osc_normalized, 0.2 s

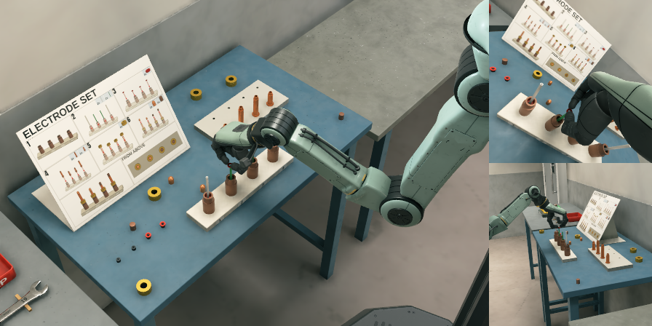R 617 11 124, 7 -3 -100, 94 -32 8, 2, tips 23 39 129, 24 68 131, 8 53 80, -14 50 71. Base. Camera 103 1056 1402, 28 -62 -74, -91 -41 0

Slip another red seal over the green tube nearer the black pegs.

[0.001, 0.000, -0.104, 0.000, 0.000, 0.000, 1.00, 0.000, 0.000, 0.000, 0.000, 0.000, 0.000, 0.000, 0.000, 0.000, 0.000, 0.000, 0.000, 0.000, 0.000, 0.000]
